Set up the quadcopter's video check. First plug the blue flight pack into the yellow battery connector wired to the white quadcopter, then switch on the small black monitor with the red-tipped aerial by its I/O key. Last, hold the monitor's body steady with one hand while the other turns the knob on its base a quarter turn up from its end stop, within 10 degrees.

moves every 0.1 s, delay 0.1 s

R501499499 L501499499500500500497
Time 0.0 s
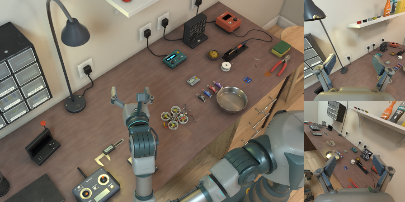C554 R684757514402507516512458590096e731816457 L479718421482507598596522516096e497784330

R498501499499502499500 L499505501
R494505500496504498493 L496516503499500500492
R488510500493507496500 L492529507499499499500
R483514501491511494490 L490541510499498498494
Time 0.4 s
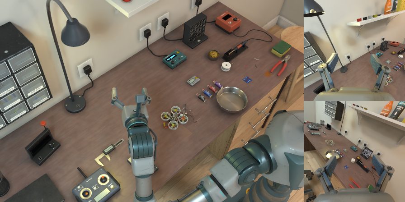C554 R681760514403512522516463591089e731817455 L477725424481508598596522517088e499789330

R480517501490513493500 L490548512498498498500
R480517501489513493496 L492549514497498498493
R481517501489513493500 L495549516495498497500e513515492
R481518501489513492496 L499549517495497496493e512510492
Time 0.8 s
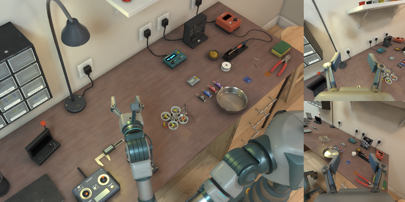C554 R672768516411527537531476592080e734816449 L473747430478514597596519519075e506798327

R481518501489513492500 L503548518494496496500
R481518500489513493496 L506548520493496496494
R482517500489513493500 L511546522493495495500
R482517501489513493495 L515543523493495494493
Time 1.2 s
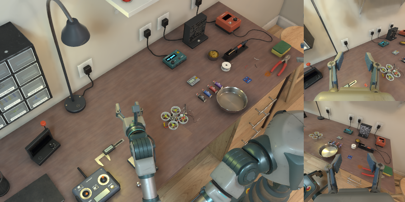C554 R664777516424544548547487587071e739811448 L475769440473524593596515524062e509801326

R481518501489513493500 L520541524492495494500
R481518500489513492496 L523539525491495494494
R481518500489513492500 L527536526491494493500e481486516
R482517501489512493496 L531533526491494493494
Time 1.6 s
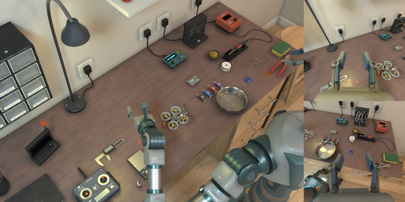C554 R655785517440560553563495578062e744797456 L485787451469538587595509530049e504798330

R483516500490512493500 L532529525491495494500
R484515500490511493500 L531524523491495494500
R487513500491510494495 L528519519492495494494e485507541
R493509501493509496500e495395513 L523513514494496496500
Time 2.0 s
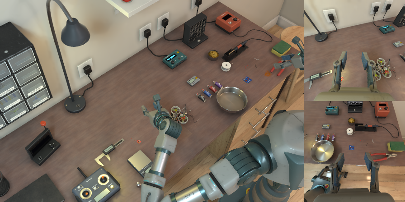C554 R647792518455573551574499567052e747766468 L498800461466552578593505537036e495795345

R496506500495507497500e485403506 L520509512496498497500
R494505499495505497500e477431509 L517507510496498497500
R492506499495505497500 L517508510496498497500
R490508500494506497494 L521510514495497496496
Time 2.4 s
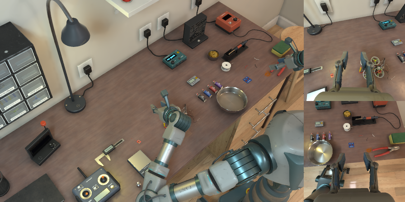C554 R644796518464579549581500559052e739734472 L506804466465558573591504541036e496805359

R486512500492509495500 L532513520493496494500
R484514500491511494500 L541515524492495494496
R485512500492509495500 L545515526491495494500e516513567
R491507499495506497500 L546512525491494493500e510496563
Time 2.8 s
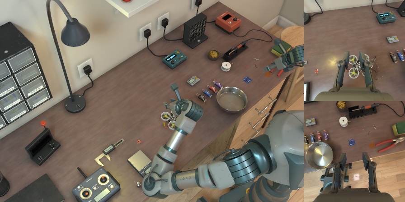C554 R637802519477587543588500547046e720719482 L522812477465569563588501547028e503814386

R497501498498503499500 L546509523491494493500e509487560
L547509523491495494500e511483558
L547509523491495494500e514481555
R501499500 L547507523491495493500e518478552
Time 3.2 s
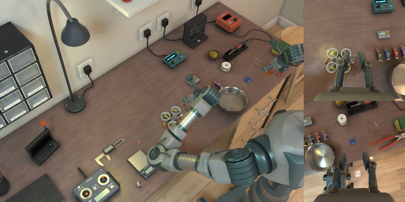C554 R636803518479588542590500545046e717718484 L543816487467580550583500556028e509807412

L547506522492495493500e521476549
L548505522492495493500e523475546
L548505522492495493500e526473543
L543503520493496493500e526474537
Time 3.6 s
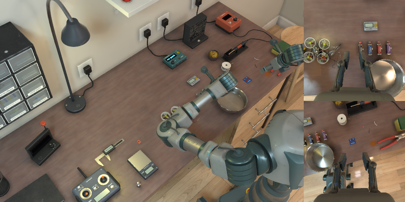C554 R636803519479588542589500545046e718718484 L564820498470588536578501563028e520796432

L534502515494497494500e521479527
L523501509496498495500e515486517
L510499504499499497500e507494507
L502499500
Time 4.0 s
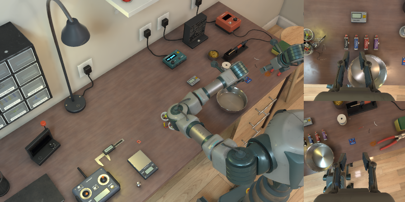C554 R636803519479588542589500545046e717718484 L575821503474592529575501566028e527789441

hold
hold
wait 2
R500497498 L499497498
hold
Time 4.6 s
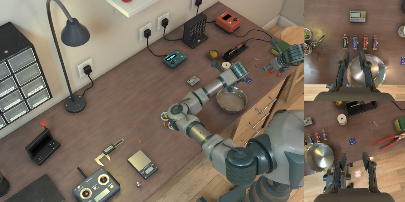C554 R636803519479588542589500545046e718718483 L575821503474592530576500565028e526789440

R500497498
R500498498
hold
hold
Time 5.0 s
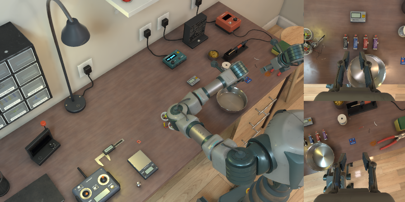C554 R636802518479588542589500545046e718717483 L574820503474592530576500565028e526789440

L499504500e499496501
L498510503e497492501
L496517506500499500500e496490501
L495523507e498494501
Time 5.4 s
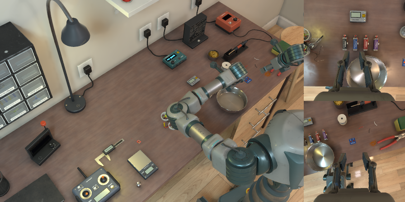C554 R636802518479588542589500545046e718717483 L574825504474592529575500566028e525786441

L494524507e500502500
L495521506e502507499
L496516504
L497511502501499500500
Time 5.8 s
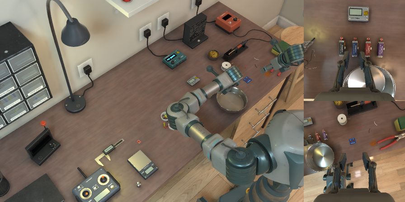C554 R636802518479588542589500545046e718718483 L572835508474592529575500566028e525788440

L498508501
L499505501
L499502500
hold
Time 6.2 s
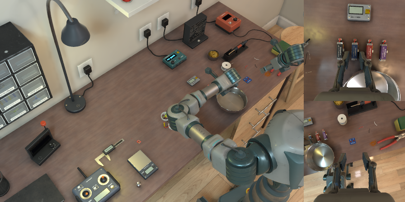C554 R636802518479588542589500545046e718718483 L571838509473592529574500567028e526789440

hold
L500498498500500500486
hold
hold
hold
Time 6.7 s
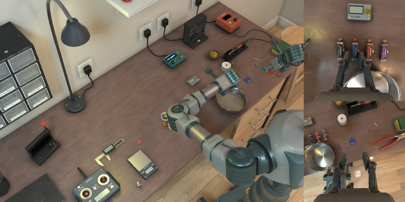C554 R636802518479588542589500545046e718718483 L571838508473592529574500567017e526789440

L499499499500500500496
hold
hold
L500489499
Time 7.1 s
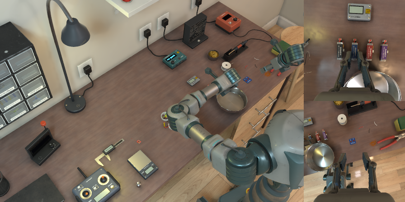C554 R636802518479588542589500545046e718718483 L571838508473592529574500567016e526789440

L499479499
L499469499500501499500
L498464498500502500500
L494469498500506500500
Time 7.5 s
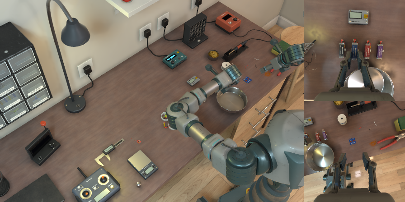C554 R636802518479588542589500545046e718717483 L571829508474592529575500566016e524784441

L490479497500509500500
L486489496500513500500
L483496495500516500500
L482500494500518500500
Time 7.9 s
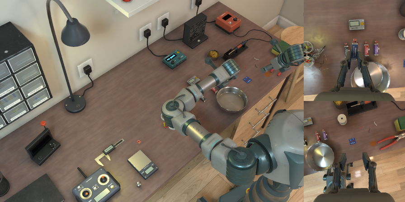C554 R636802518479588542589500545046e718718483 L566821507479592533585500553016e516780436

L481500495500518500500
L481500495500517499500
L482500494500517499500
L481500494501518500500
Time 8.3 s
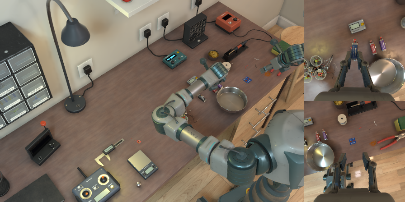C554 R636802518479588542589500545046e718718483 L558822506489592537596500528016e507780428

L482499495501518500500
L482499495500518500500
L482500495500518500500
L481500495500518499500
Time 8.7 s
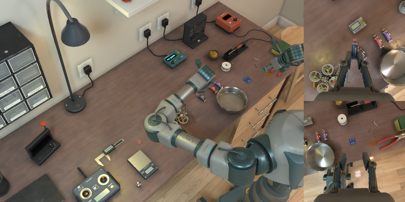C554 R636802518479588542589500545046e718718483 L550822504499592539600500501016e500779419

L481499494500517499500
L482499494500517500500
L482500494501518500500
L482500494501518500500
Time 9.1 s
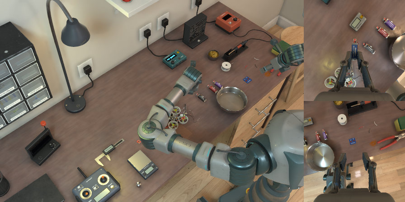C554 R636802518479588542589500545046e718718483 L542823502510592538596500474016e495779412

L482500494500518500500
L482500495500518500500
L482500495500517500500
L482500494500517500500
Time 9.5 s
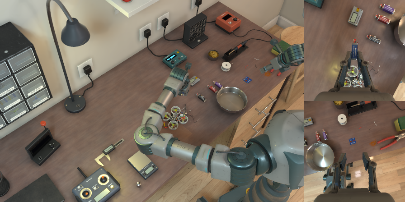C554 R636802518479588542589500545046e718718483 L534823500521592534586500448016e493778407

L482500494500518500500
L482499494500518500500
L482499494500518500500e499496500
L482500494500518501500
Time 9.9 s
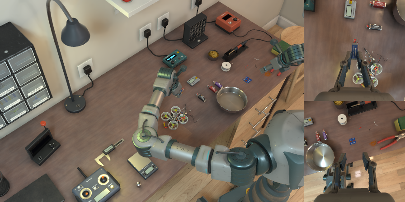C554 R636802518479588542589500545046e718718483 L526824498529592527569499427016e492778405

L481500494501518501500
L482499494501518500500
L483500494500517500500
L486500496500514500500
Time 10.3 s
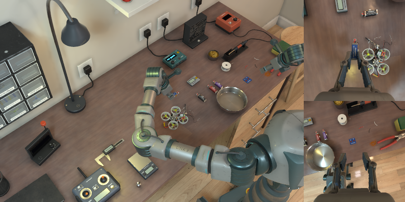C554 R636802518479588542589500545046e718718483 L517824496535592518546500411016e492777406

L490499497500510500500
L495499497500505501500
hold
hold
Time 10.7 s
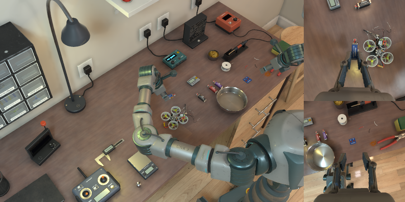C554 R636802518479588542589500545046e718718483 L514825495537592514535500406016e493777407

L500498499500500500500
hold
R501498500
R503496502500502501500 L501498499
